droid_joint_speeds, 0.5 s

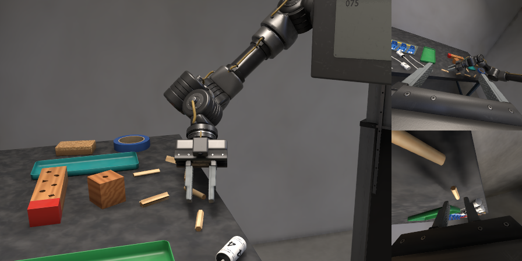R joints 44 23 -36 88 -60 -39 -115, 658 -114 46, 54 45 -71, -65 76 0, 34. L joints 23 72 -21 144 -23 -9 -85, 445 203 304, 59 -80 -14, -77 -61 19, 110. Torso joints 760. Camera 1239 460 418, -68 -68 -27, -70 71 -3

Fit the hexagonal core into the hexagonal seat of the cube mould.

[-0.04, -0.04, -0.07, -0.15, 0.21, 0.04, -0.20, 0.69, 0.00, 0.00, 0.00, 0.00, 0.00, 0.00, 0.00, 0.00, 0.000]
